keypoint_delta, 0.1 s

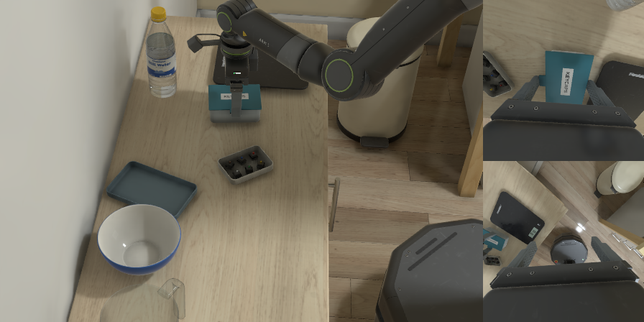R 241 894 1652, 0 100 0, 76 0 65, 110. L 7 1120 1349, -1 100 1, -4 -1 100, 95. Camera 1172, 1 70 71, 100 -2 0

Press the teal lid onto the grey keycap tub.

R499500500 L499508500502500514504499484
